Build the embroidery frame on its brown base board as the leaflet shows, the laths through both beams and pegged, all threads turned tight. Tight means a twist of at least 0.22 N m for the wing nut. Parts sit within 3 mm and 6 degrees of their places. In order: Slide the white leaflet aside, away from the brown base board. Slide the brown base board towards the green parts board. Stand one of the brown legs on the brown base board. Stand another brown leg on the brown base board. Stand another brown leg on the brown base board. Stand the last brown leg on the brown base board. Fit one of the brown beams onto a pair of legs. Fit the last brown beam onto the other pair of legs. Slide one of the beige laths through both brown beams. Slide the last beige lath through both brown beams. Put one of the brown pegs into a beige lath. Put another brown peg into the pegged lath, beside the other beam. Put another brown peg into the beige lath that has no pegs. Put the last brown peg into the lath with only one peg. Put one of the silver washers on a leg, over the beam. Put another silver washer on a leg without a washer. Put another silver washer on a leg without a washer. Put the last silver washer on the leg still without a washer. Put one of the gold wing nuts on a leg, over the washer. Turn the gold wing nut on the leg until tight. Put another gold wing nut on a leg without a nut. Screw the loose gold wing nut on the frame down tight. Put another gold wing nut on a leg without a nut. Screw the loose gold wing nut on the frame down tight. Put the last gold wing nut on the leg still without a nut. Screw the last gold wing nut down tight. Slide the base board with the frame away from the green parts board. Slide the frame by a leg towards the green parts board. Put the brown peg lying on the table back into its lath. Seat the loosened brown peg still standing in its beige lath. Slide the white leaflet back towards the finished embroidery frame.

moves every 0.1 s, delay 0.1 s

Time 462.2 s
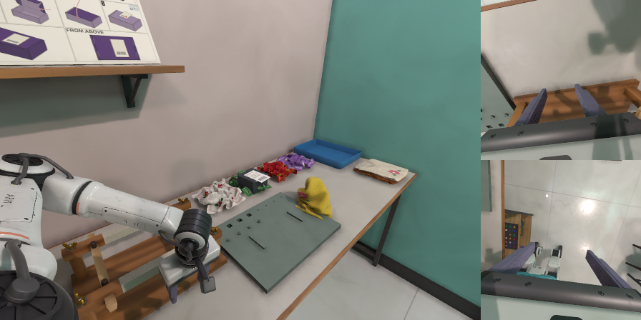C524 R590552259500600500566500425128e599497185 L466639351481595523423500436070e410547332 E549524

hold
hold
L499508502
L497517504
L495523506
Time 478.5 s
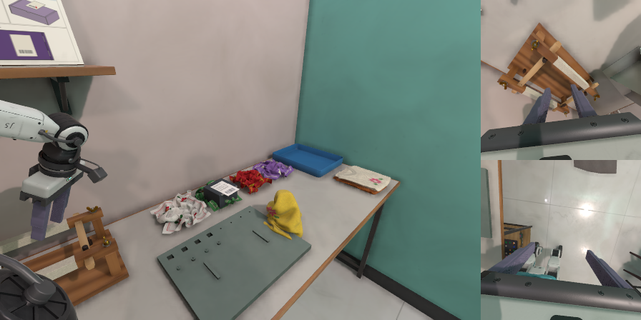C524 R590552259500600500566500425128e599497185 L384593358457590497506500400050e396503292 E549524

Le483527496
Le485527497
Le486528497
Le488528498
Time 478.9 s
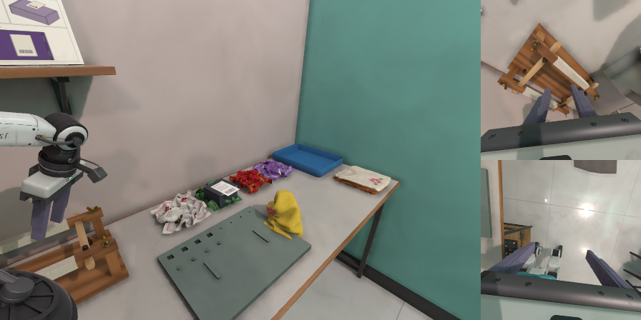C524 R590552259500600500566500425128e599497185 L384593358457590497506500400050e390512291 E549524

Le490527499
Le491528500
Le493529502
Le494529501
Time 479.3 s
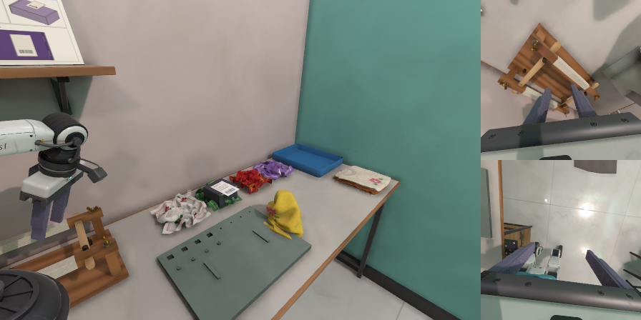C524 R590552259500600500566500425128e599497185 L384593358457590497506500400050e385525290 E549524

Le496528503
Le497528503
Le499528505
Le499526503
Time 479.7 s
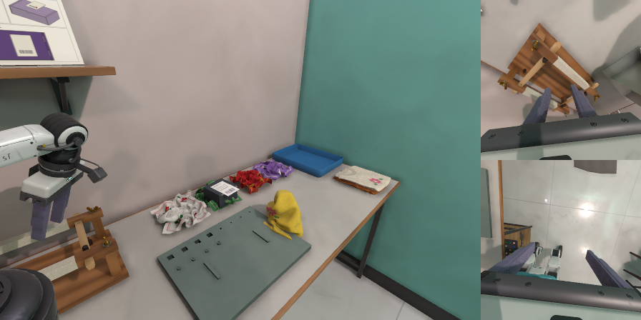C524 R590552259500600500566500425128e599497185 L384593358457590497506500400050e383541291 E549524

Le500516503
hold
hold
hold
